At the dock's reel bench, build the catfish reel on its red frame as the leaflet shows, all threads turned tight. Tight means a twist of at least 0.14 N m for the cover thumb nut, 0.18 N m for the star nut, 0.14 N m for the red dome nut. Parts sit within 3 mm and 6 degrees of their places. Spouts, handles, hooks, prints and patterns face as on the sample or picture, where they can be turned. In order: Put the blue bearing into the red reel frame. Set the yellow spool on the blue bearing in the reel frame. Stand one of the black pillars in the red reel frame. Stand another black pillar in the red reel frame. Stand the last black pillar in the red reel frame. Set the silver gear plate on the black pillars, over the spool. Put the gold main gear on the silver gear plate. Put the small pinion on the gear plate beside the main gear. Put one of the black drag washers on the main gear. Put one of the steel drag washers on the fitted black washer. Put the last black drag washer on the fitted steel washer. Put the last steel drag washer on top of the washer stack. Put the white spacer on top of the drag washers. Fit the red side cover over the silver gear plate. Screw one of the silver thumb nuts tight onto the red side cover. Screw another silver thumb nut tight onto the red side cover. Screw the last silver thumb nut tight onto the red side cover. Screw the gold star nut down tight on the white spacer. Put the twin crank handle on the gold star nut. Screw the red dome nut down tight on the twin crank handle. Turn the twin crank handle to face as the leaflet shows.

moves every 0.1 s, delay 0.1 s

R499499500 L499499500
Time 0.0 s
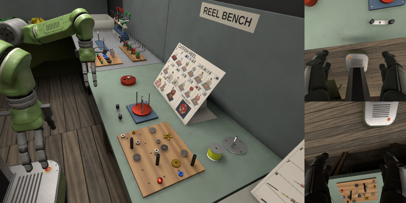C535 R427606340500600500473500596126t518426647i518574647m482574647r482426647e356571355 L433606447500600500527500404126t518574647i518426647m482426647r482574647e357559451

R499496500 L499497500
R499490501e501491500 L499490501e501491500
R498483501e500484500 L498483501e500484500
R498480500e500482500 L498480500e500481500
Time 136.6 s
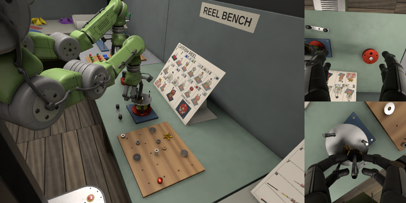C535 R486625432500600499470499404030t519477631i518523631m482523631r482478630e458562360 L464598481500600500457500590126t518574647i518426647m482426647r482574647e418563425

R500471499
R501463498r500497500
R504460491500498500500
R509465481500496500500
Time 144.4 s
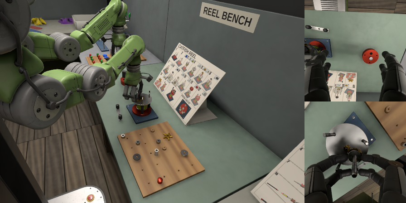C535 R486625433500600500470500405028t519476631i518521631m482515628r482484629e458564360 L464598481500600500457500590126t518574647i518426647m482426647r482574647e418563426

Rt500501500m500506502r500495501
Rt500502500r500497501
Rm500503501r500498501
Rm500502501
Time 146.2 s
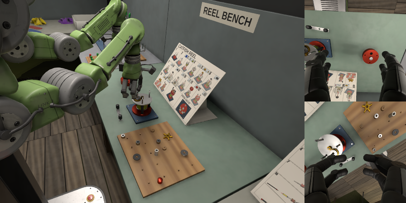C535 R487606408500600501482501402035t519474630i518526631m482526631r482474630e454561339 L464598481500600500457500590126t518574647i518426647m482426647r482574647e418563426

R502525448499492500500e483518462
R502525447499492500500e481514463
R501524447499493500500e479511464 Le500499500
R501524448499493500500
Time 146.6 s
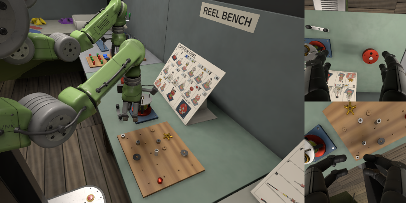C535 R488616386500600501494501400035t519474630i518526631m482526631r482474630e446568322 L464598481500600500457500590126t518574647i518426647m482426647r482574647e418564426

R501525451499493500500
R501526456499494500500
R501524468499496499500
R500519481499497499500
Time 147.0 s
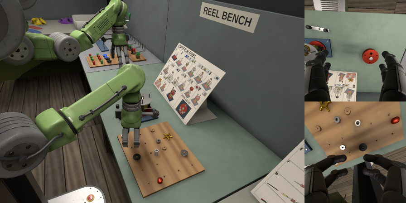C535 R490627365500600501504501400035t519474630i518526631m482526631r482474630e437571309 L464598481500600500457500590126t518574647i518426647m482426647r482574647e418563426

R499511491
hold
R500500499
hold
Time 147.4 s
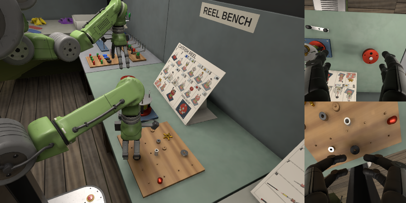C535 R490633360500600500507500400035t519474630i518526631m482526631r482474630e434573307 L464598481500600500457500590126t518574647i518426647m482426647r482574647e418563426

R499501499
R499509500
R500517500
R500521499
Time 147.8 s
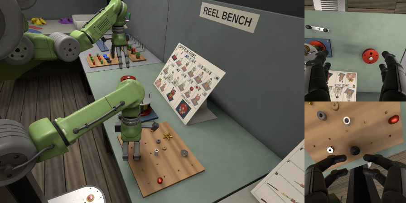C535 R490635360500600500507500400035t519474630i518526631m482526631r482474630e434573307 L464598481500600500457500590126t518574647i518426647m482426647r482574647e418563426

R500521499
R499517499
R499511500
R499505499
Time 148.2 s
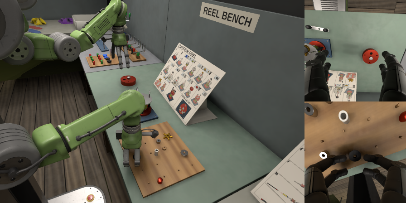C535 R490644360500600500507500400035t519474630i518526631m482526631r482474630e434576307 L464598481500600500457500590126t518574647i518426647m482426647r482574647e418563426

hold
hold
hold
R500500499500501500500t500507500i500495500m500495500r500505500
hold
